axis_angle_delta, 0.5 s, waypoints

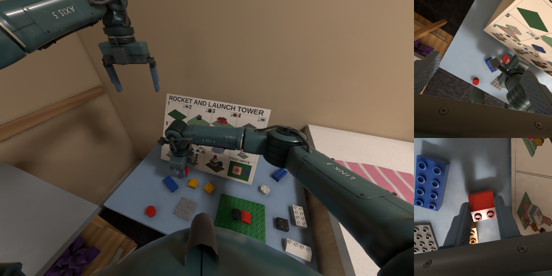R 454 82 831, 0 0 -100, 97 -26 0, 30. L 560 208 1141, 0 1 -100, 0 -100 -1, 110. Base. Head -2 42. Camera 113 -2 1314, 75 -2 -66, -3 -100 0

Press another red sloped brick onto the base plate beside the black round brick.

right position: -6.5 -6.3 4.2; rotation: 0.25 -0.31 0.92 0.6; gripper: 2.0
left position: 0.0 0.0 0.0; rotation: -0.98 -0.19 -0.03 0.4
base: 0.0 0.0 0.0
